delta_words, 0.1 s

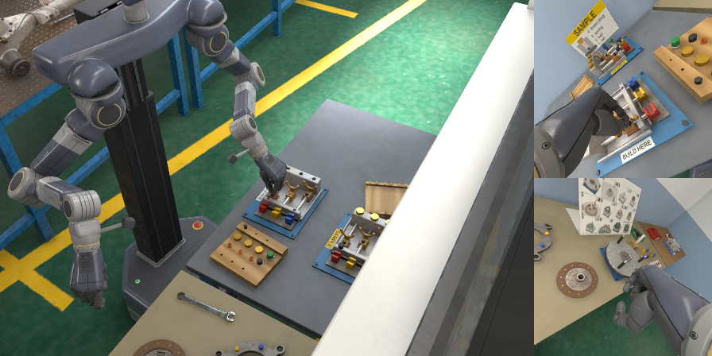R -415 1136 724, 0 100 0, 8 0 -100, 10, tips 18 29 106, 18 65 108, 6 43 74, -10 40 66, -21 39 59. L -3 1297 1223, 1 100 -1, -83 1 55, 0, tips 13 -44 124, 17 -53 126, 7 -45 63, -10 -43 56, -22 -42 51. Base. Camera 1358, -1 71 70, 100 2 0

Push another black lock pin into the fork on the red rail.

R right 0 open 1t500500500i500500500m500500500r500500500l501500500 L right 1 down 3 tipaway 0t503491497i500508498m500500502r500501503l501501501 B500500500
